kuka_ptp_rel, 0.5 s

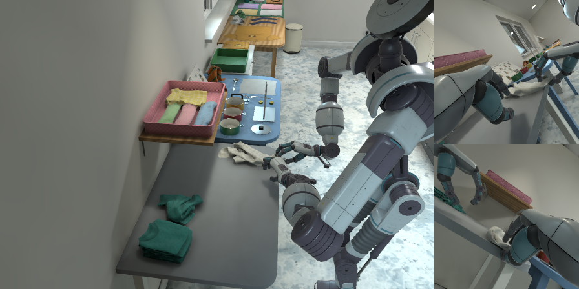R joints 48 64 -119 113 -78 -91 134, 374 -304 757, 79 4 -62, 61 4 79, 23, tips 21 36 153, 30 79 155, 6 81 154. L joints 58 41 -104 117 -57 -34 102, 427 -114 808, 37 -52 -77, -43 64 -64, 35, tips 21 -30 153, 30 -86 155, 6 -86 155. Torso joints 536. Base. Camera 456 1285 1892, 13 -82 -56, -99 -15 -1

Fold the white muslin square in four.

R: PTP_REL {A1 0.24, A2 -0.55, A3 -1.30, A4 -0.55, A5 0.03, A6 -0.99, A7 0.38}
R: GRIP(5.5)
R: SET_thumb({thumb_x 0.6, thumb_y 6.8, thumb_z 0.1})
R: SET_index({index_x 0.0, index_y -7.7, index_z 0.2})
R: SET_middle({middle_x 0.0, middle_y -7.3, middle_z 0.1})
L: PTP_REL {A1 -0.16, A2 -0.04, A3 -0.01, A4 -0.13, A5 -0.14, A6 0.03, A7 0.15}
L: GRIP(35.4)
